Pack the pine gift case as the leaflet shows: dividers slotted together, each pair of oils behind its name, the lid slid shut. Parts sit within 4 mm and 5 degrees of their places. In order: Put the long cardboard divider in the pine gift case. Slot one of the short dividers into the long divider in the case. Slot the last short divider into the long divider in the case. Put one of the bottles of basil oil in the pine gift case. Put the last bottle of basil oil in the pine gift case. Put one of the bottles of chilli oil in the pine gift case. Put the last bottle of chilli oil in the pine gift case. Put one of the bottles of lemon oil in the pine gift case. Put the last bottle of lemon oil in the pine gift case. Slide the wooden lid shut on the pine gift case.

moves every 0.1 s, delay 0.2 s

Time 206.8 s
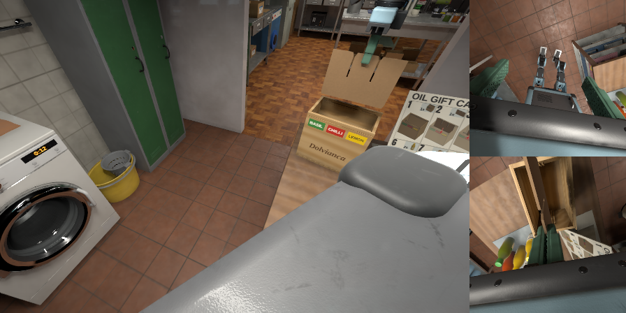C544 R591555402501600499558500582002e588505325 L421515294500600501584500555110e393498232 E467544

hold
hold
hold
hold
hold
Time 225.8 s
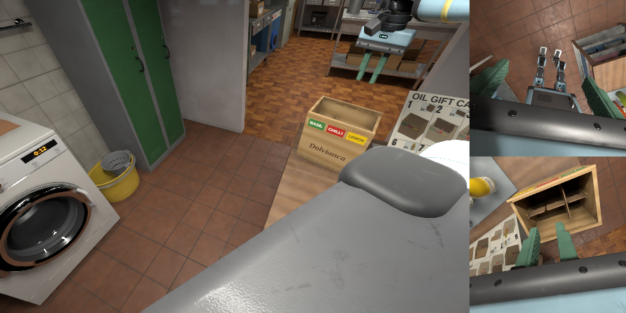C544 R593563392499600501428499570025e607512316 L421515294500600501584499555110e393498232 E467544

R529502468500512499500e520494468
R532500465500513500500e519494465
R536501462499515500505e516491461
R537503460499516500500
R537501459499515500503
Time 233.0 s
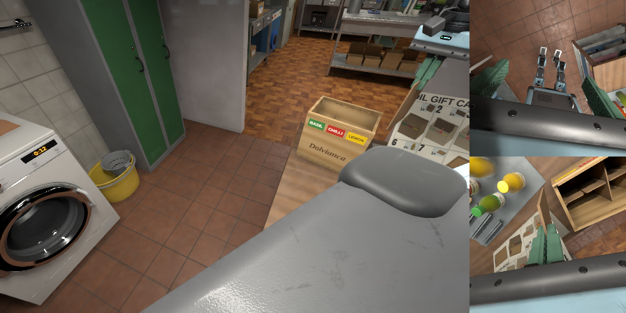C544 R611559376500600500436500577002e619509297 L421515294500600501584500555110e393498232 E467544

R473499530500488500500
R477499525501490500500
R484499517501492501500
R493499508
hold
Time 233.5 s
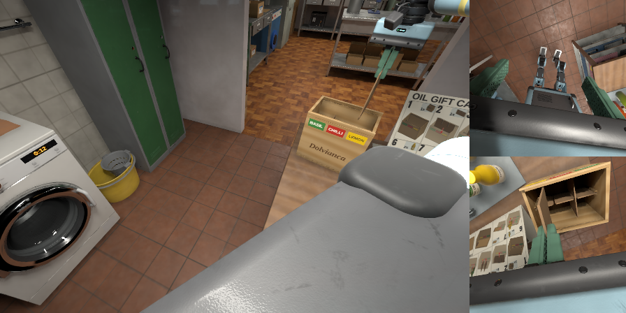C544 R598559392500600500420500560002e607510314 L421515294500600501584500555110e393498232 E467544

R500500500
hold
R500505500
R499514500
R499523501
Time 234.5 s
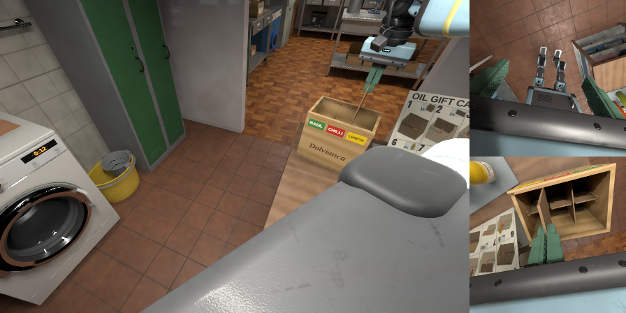C544 R596572393500600501419499559002e608514316 L421515294500600501584500555110e393498232 E467544

R500529500
R500531500
R500536500
R500541501
R500541501
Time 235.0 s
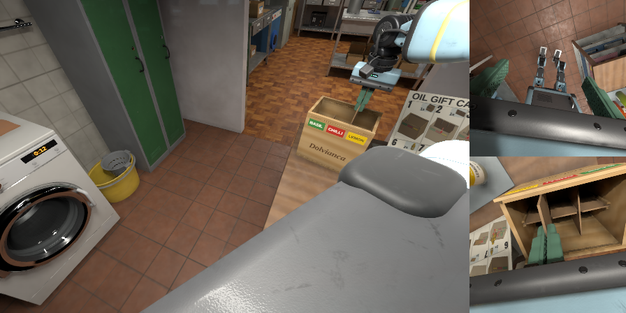C544 R596588393500600501419499559002e610520317 L421515294500600501584500555110e393498232 E467544

R500535501
R500528500
R500521500
R500517500
R500516501
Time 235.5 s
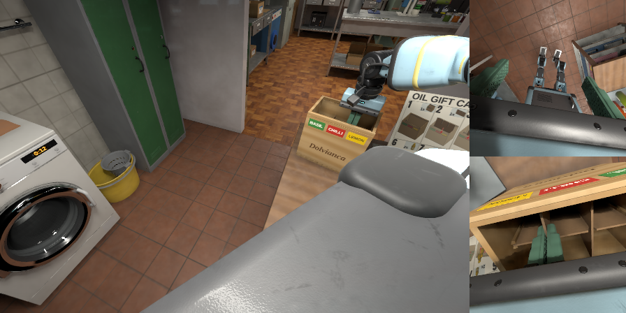C544 R596607393500600501419499559002e610528320 L421515294500600501584500555110e393498232 E467544

R500513500
R500506500
hold
hold
hold
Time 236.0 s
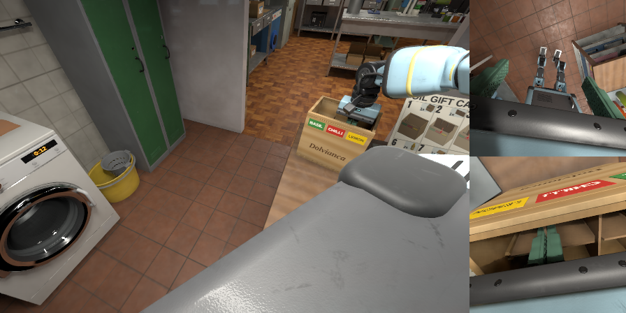C544 R596613393500600501419499559002e609530322 L421515294500600501584500555110e393498232 E467544

R500500500
hold
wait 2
R500501500500500500518
hold
R500500501
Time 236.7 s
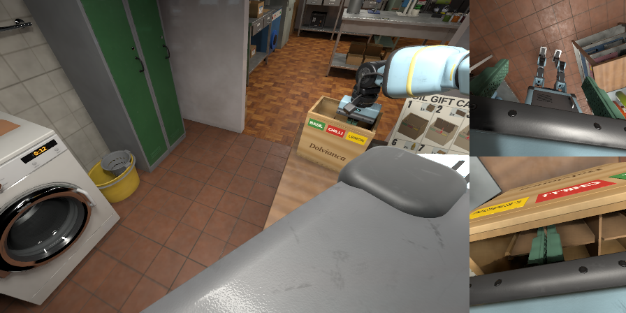C544 R596613393500600501419499559002e609530322 L421515294500600501584500555110e393498232 E467544

hold
hold
hold
R500485499
R500469499
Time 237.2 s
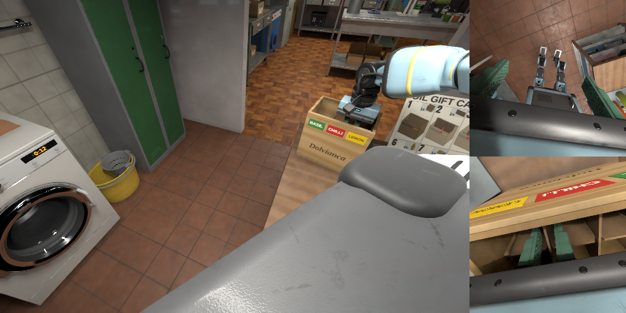C544 R596613393500600501419499559020e608530322 L421515294500600501584500555110e393498232 E467544

R500456500
R500450499
R500446499
R500447499499500500505
R499447497
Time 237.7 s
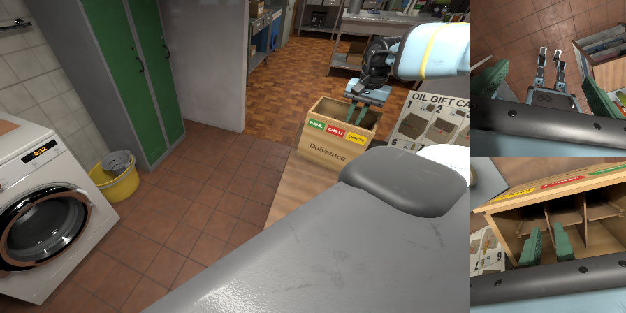C544 R596596393499600501419499559020e610524319 L421515294500600501584500555110e393498232 E467544

R497450492500500500510
R493462480e507482482
R490476467500501499513e514485474
R489484459e518489469
R487487455499500500507e518490466
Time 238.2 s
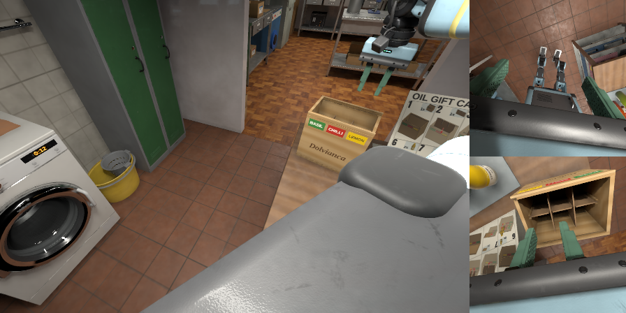C544 R595569389499600501419499559035e611513312 L421515294500600501584500555110e393498232 E467544

R487489459
R489492468
R493496481
R497499493
hold
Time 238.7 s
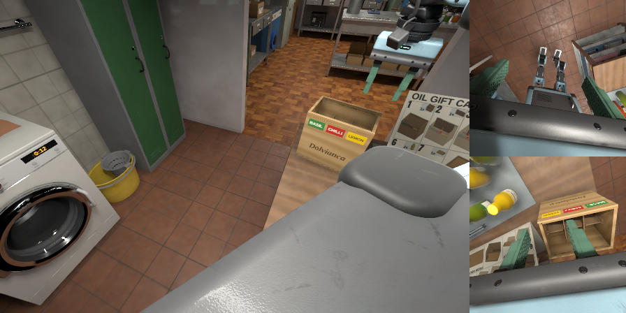C544 R588561368500600501419499559055e619507296 L421515294500600501584499555110e393498232 E467544

hold
hold
B502502498
B507506492
B513511484
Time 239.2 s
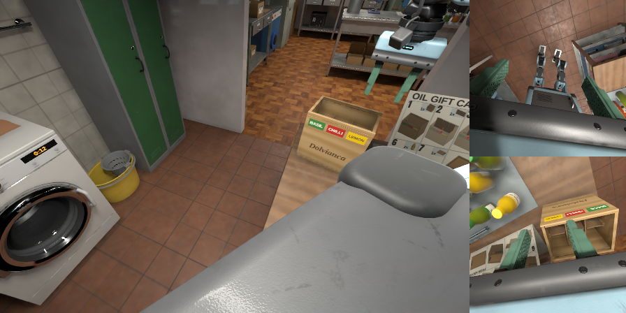C544 R587561366500600500419500559055e619507295 L421515294500600501584500555110e393498232 E467544

B520516477
B527521470
B533525464
B537528459
B541530455
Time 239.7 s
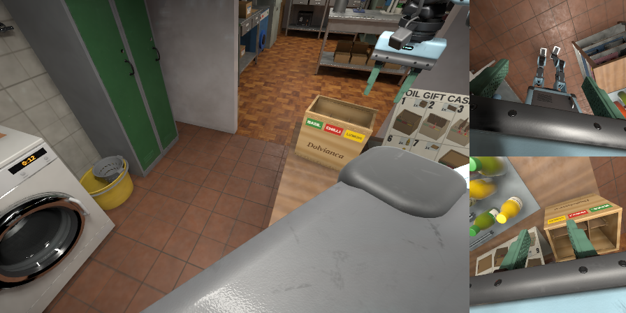C544 R587561366500600501419499559055e619507295 L421515294500600501583500555110e392498232 E467544

B543533451
B545534449
B545534450
B544533451
B542532453
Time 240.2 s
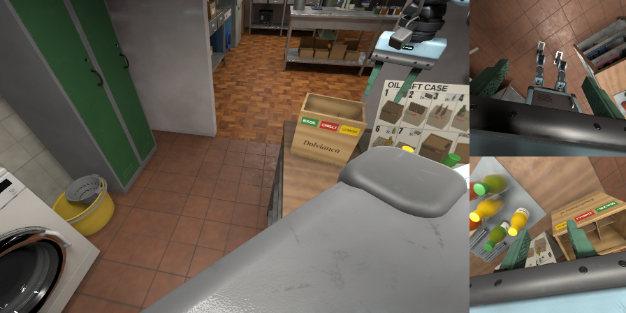C544 R587561366500600501419499559055e619507295 L421515294500600501584500555110e393498232 E467544

B540529455
B536526460
B530523466
B524519473
B518515479
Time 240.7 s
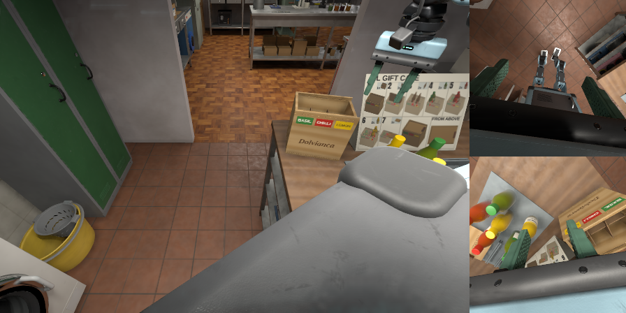C544 R587561366500600501419500559055e620507295 L421515294500600501584499555110e393498232 E467544

B511510486
B505504494
B506501495
B515501487
B528503475
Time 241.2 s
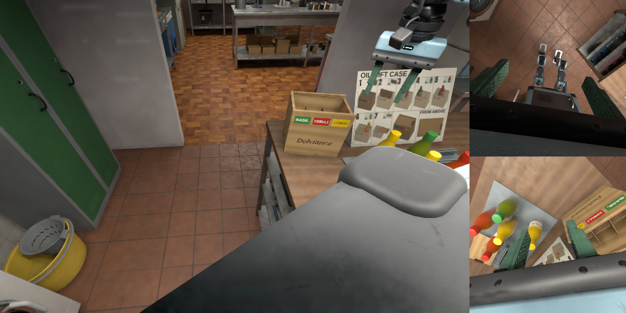C544 R588561366500600500419500559055e620507295 L421515294500600501584499555110e394498232 E467544

B540505465
B549506457
B556506451
B561506447
B564506444
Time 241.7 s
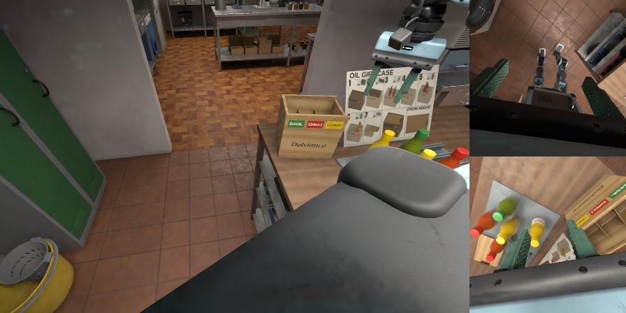C544 R587561366500600501419500559055e619507295 L421515294500600501583499555110e393498232 E467544

B563505444
B561505446
B556505450
B550505456
B541504463
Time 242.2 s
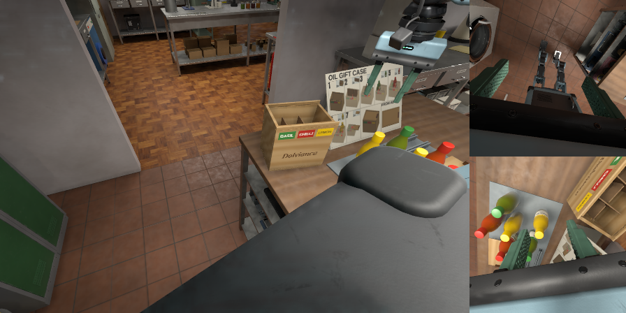C544 R588561366500600500419500559055e620507295 L421515294500600501584499555110e393498232 E467544

B530503472
B519502483
B508501493
hold
hold
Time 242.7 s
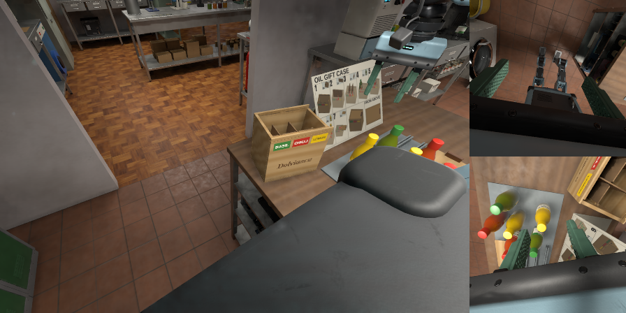C544 R588561366500600500419500559055e620507294 L421515294500600500584500555110e393498231 E467544

hold
hold
hold
hold
hold
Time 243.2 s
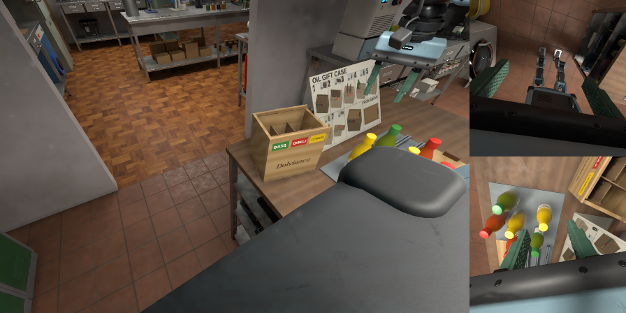C544 R587561366500600500419500559055e619507295 L421515294500600501584500555110e393498232 E467544

hold
hold
R505501496500505500500
R511502490500511500500
R516502485500515500500
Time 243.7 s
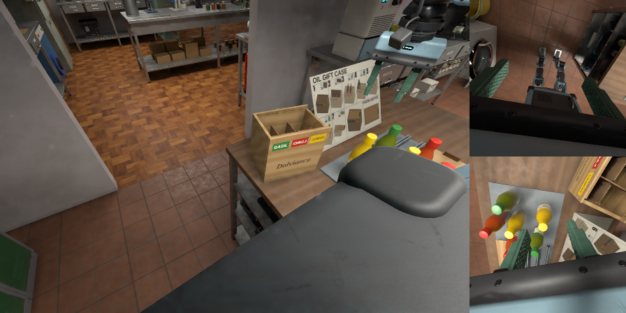C544 R587561366500600500419500559055e619507295 L421515294500600501584500555110e393498232 E467544

R519502483500517500500
R519502483500518500500
R518502484500518500500
R518502484500518500500
R519502484500518500500
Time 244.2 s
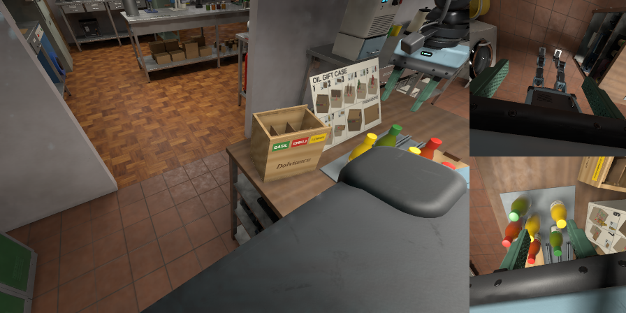C544 R596562359500600500439500579055e621504285 L421515294500600501584499555110e393498232 E467544

R519503483500518500500
R519503483500517500500
R519502483500517500500
R518505484500518500500
R517516485500517500500
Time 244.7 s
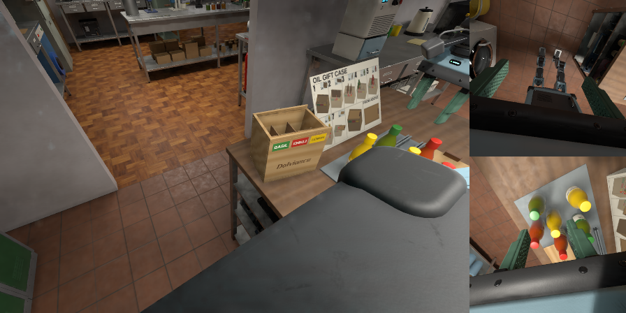C544 R606564350500600500468500595055e622501274 L421515294500600501584499555110e393498232 E467544

R515529487500514500500
R510541492499508500500e502504500
R504546497500503500500
R500540500500501500500
R500528500
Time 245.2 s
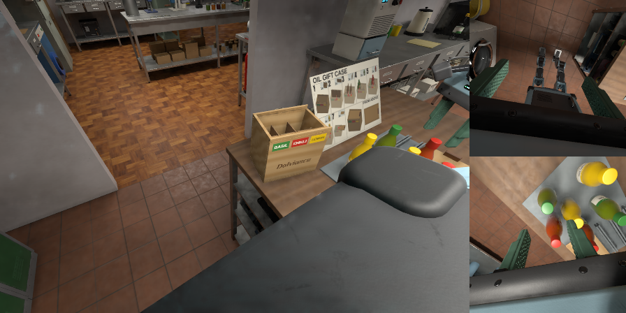C544 R614576342500600500495500600055e623500268 L421515294500600501584499555110e393498232 E467544

R500515500
hold
hold
hold
hold
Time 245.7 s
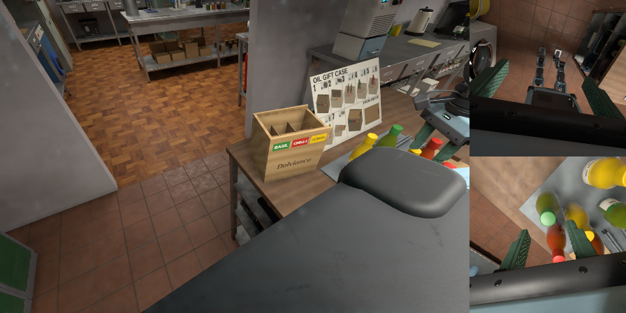C544 R615589342500600500496500600055e625503271 L421515294500600501584500555110e393497232 E467544

R500511500500500500491
R500521500500500500490
R500524500
R500523500
R500521500
R500518500
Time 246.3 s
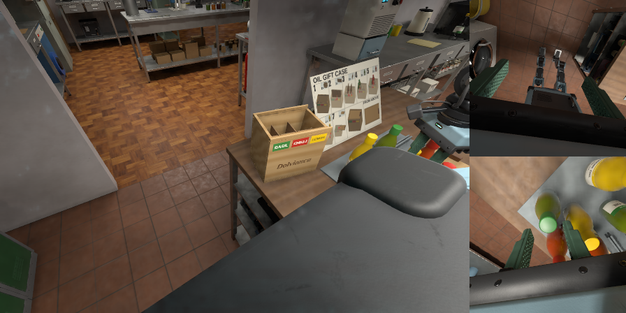C544 R615596342500600500496500600045e625505274 L421515294500600501584500555110e393498232 E467544

R500511500
hold
hold
R500499500500500500460
R500500500500500500460
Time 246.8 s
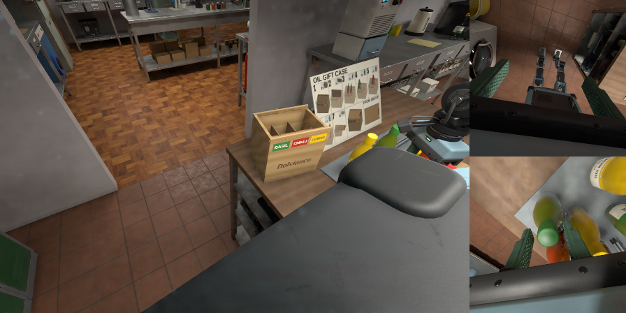C544 R614603342500600500496500600045e626508277 L421515294500600501584500555110e393498232 E467544

R500500500500500500462
R500500500
hold
hold
R500487500
R500472500
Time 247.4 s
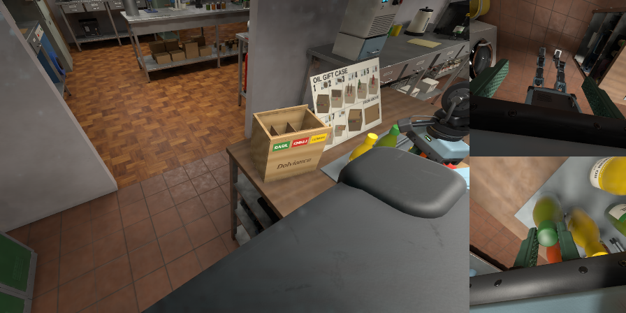C544 R614603342500600500496500600028e626508277 L421515294500600501584500555110e393498232 E467544

R500461500
R499456499
R499451500
R500448501
R500447501e499496486
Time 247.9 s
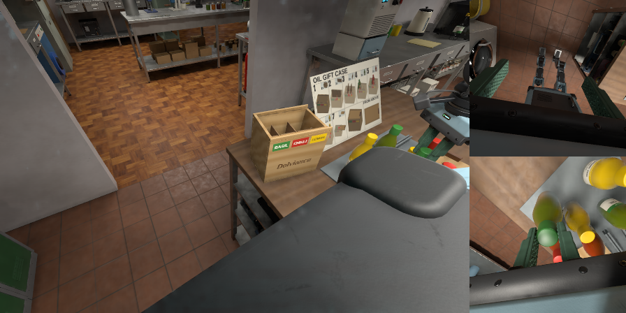C544 R614586342500600499496501600028e624503271 L421515294500600501584500555110e393497232 E467544

R497448501e507509489
R491450505501502500500e507509499
R483455510501504500500
R471467517501505500500
R460480523500506500500
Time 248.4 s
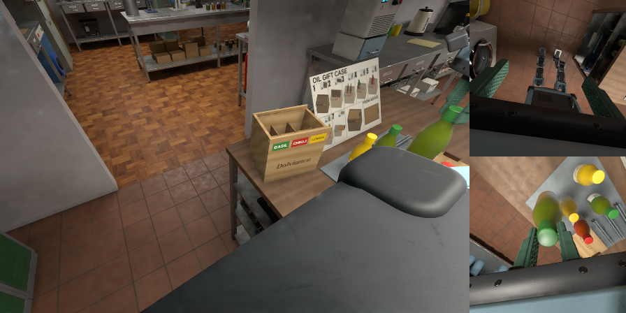C544 R611558344500600500498500600028e624502267 L421515294500600501584500555110e392498232 E467544

R454490527500507500500
R454496527501508500500
R455499526501508500500
R454499526501507500500
R454498526500507500500e473488534
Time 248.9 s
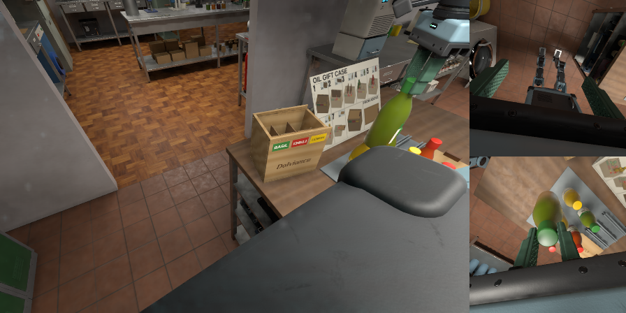C544 R589551356500600500511500599028e618497282 L421515294500600501584500555110e393498232 E467544

R453498527501508501500e468487533
R453498527501508500500e466488531
R454498527501508500500
R454498527501507500500e466497532
R454498527501507500500e468504533
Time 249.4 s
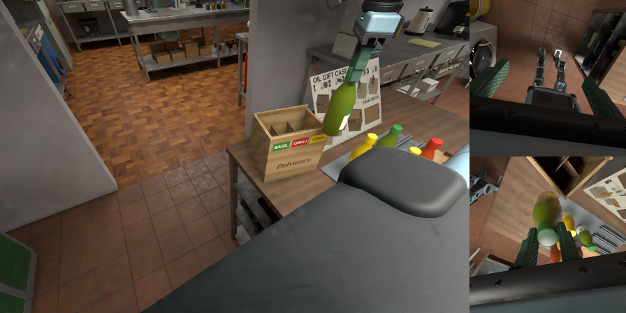C544 R564550370500600500525500597028e603491300 L421515294500600501584500555110e393498232 E467544

R454498526501508500500e468509534
R454498526501508500500e467512533
R455499525500507500500e466515531
R457498524501507500500e465517530
R465499519501506500500e470514522
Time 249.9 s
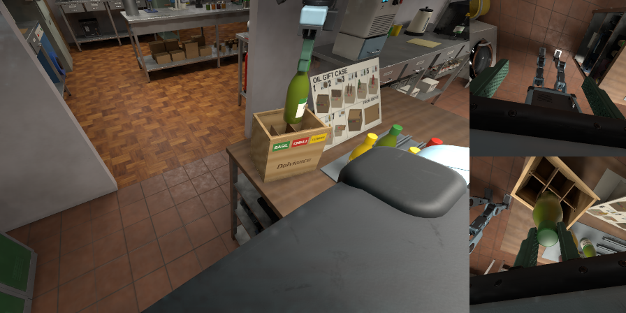C544 R539550384500600500539500592028e584494318 L421515294500600501584500555110e393498232 E467544

R476500514500504501500
R488498507
R496498502501501500500
hold
hold
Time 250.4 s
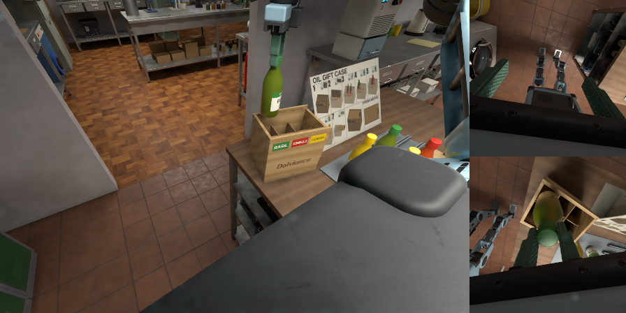C544 R526551392499600500546501589028e570500329 L421515295500600501584500555110e393498232 E467544

hold
hold
R501509499
R502519498499499500500
R501525499
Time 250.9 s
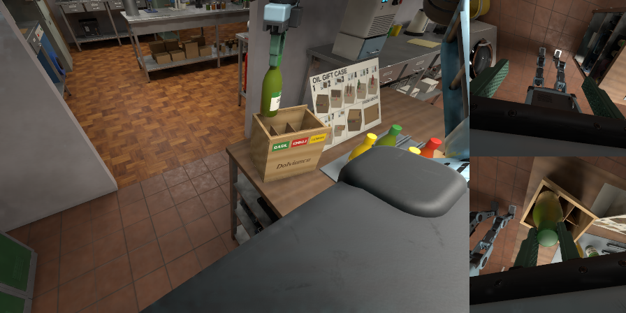C544 R525551392500600500547500588028e569499329 L421515295500600501584500555110e393498232 E467544

R500525500
R500526500
R500526499
R500525499
R500525500
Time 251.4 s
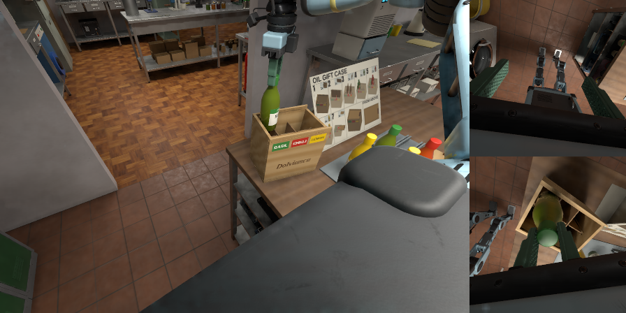C544 R526565392500600499546501589028e572503331 L421515295500600501584500555110e393498232 E467544

R501529500
R501532500
R500537499
R499539499
R500536499
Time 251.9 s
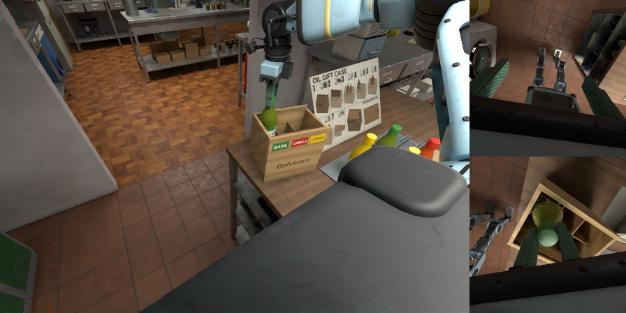C544 R526582392500600500546501589028e573508333 L421515295500600501584500555110e393498232 E467544

R500529500
R500522500
R500517500e500510504
R500514500
R500513499
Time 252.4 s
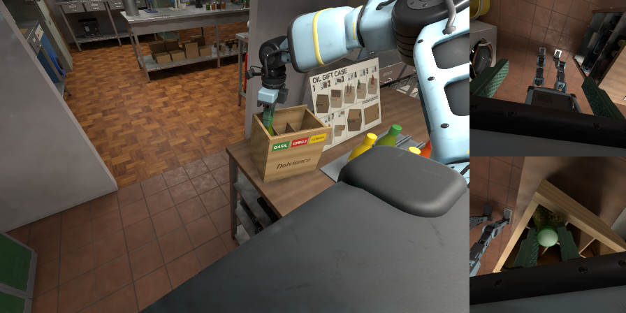C544 R526600392500600499546501589028e571515337 L421515295500600501584500555110e393498232 E467544

R500507500
R500502499
hold
hold
R500499500
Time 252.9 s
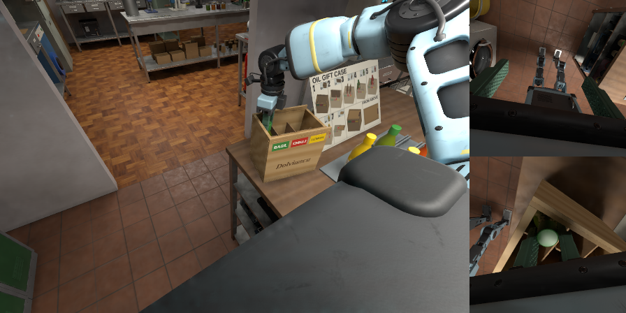C544 R526604392500600500546500589028e571518338 L421515295500600501584500555110e393498232 E467544

hold
R500499500
hold
hold
hold
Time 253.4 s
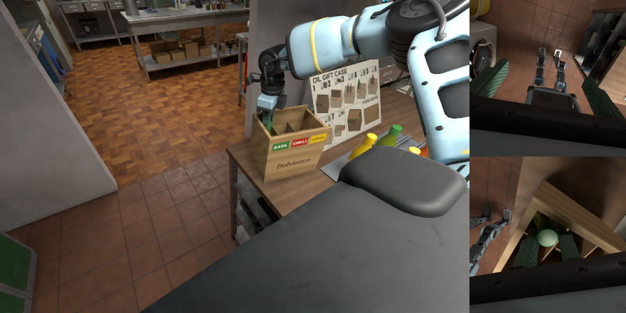C544 R526604392500600499546501589028e571518338 L421515294500600501584500555110e393498232 E467544

hold
hold
R500498500500500500514
R500500500500500500505
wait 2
R500500500
hold
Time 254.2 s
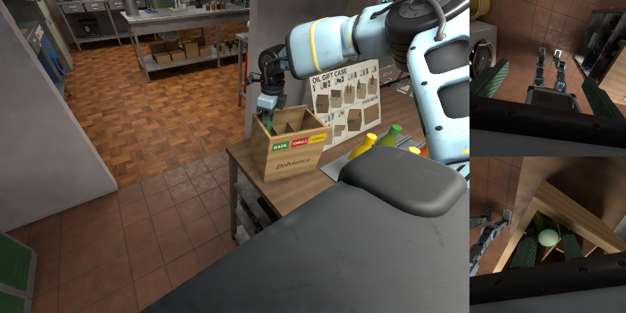C544 R526604392500600499546501589033e571518338 L421515295500600501584500555110e393498232 E467544

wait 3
R500486499
R501469499
R500455499
R501449499
R502446500
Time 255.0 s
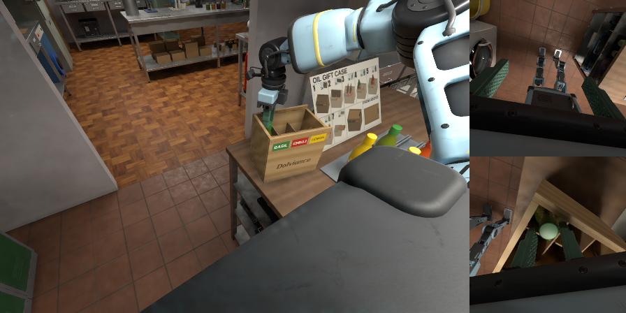C544 R526597392500600499546501589033e572515336 L421515294500600501584500555110e393498232 E467544

R506447500500502499505
R519453499500505500500
R533462498500507500500
R546477498500509500500e532499487
R553490498500511499500
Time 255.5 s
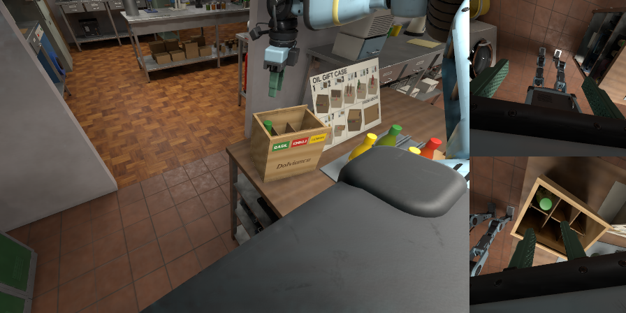C544 R530569392500600500549500587038e576504330 L421516295500600501584499555110e393498232 E467544

R555498497500512499500
R555502497499512500505
R555501497500512500500
R555501497500512499500
R555501496500512499500
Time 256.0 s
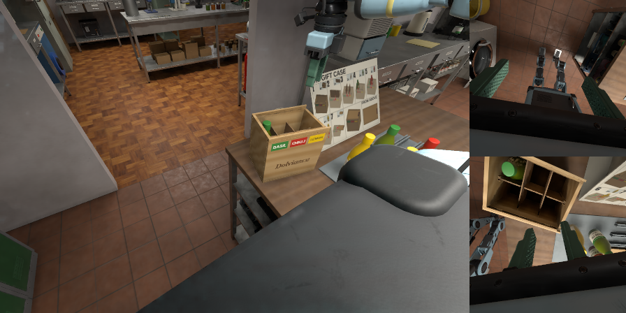C544 R557564391499600500566501575043e594507323 L420516295500600501583500555110e392498233 E467544

R555501497500513500505
R555501497500512500500e523519489
R556501497500512499500
R556502497500512499500
R555500497500512499505
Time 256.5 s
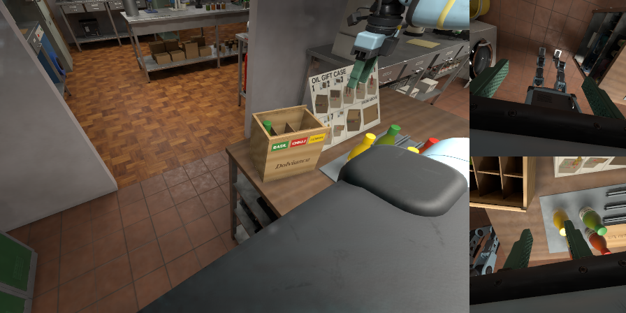C544 R587564389499600500581501558048e609515316 L421516295500600501584499555110e393498232 E467544

R556501496500512499500
R554503497500512499500
R549514498500511499500
R542527498500509499500
R527540499500506499500
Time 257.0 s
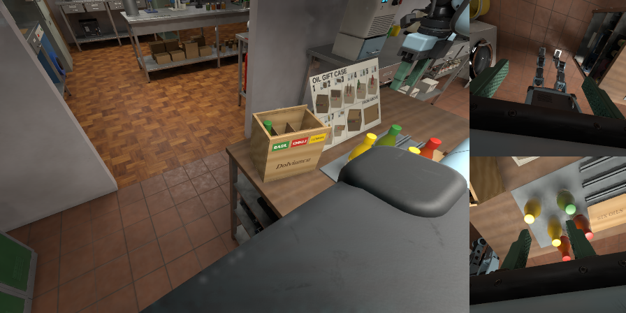C544 R617565388500600500592500539053e616522311 L421515295500600501584499555110e393498232 E467544

R512546500500502499505
R503540500500500500500
R500529500500500500497
R500515500
R500505500
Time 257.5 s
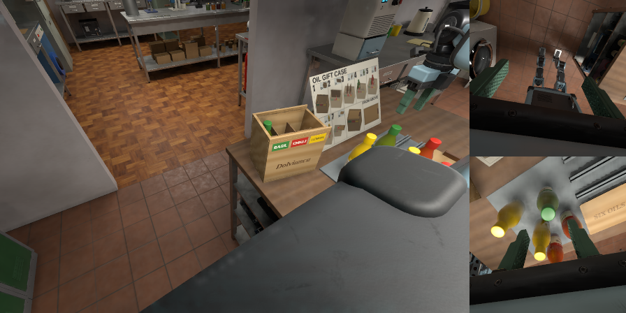C544 R630585387500600500595500530058e620534311 L421515295500600501584500555110e393498232 E467544

hold
hold
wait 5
R500499501
hold
hold
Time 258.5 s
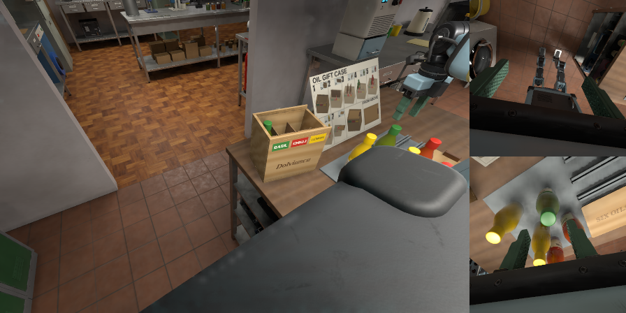C544 R630589387500600500595500530055e620535310 L421515295500600501584500555110e393498232 E467544

hold
R500512499500500500491
R501523499501500500490
R501525500
R500522501
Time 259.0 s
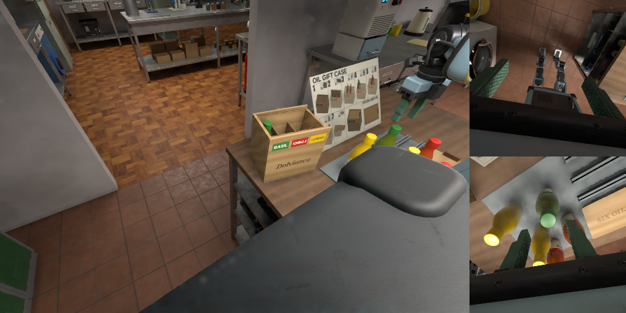C544 R630592387500600500595500530047e620536311 L421515295500600501584500555110e393498232 E467544

R499522501
R500520500
R500512500
hold
hold
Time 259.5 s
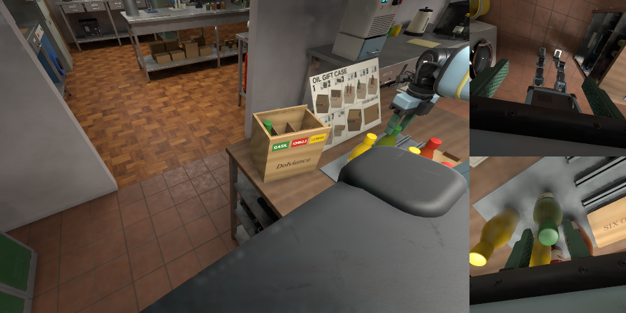C544 R630604387500600500595500530045e620538311 L421515295500600501584500555110e393498232 E467544

R500500500500500500460
R500500500500500500460
R500500500500500500460
R500500500500500500472
hold
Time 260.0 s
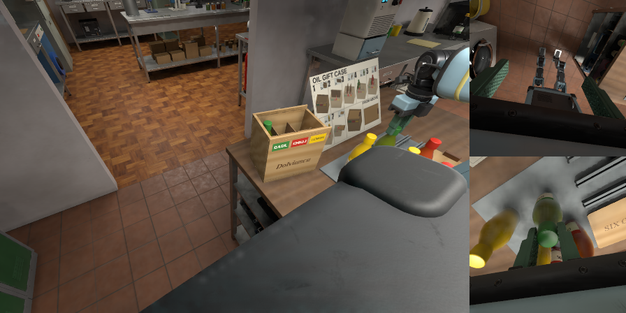C544 R630604387500600500595500530028e620539311 L421515295500600501584500555110e393498232 E467544

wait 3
R500486500
R500472500
R500461500
R500457499
R500452500e498495501
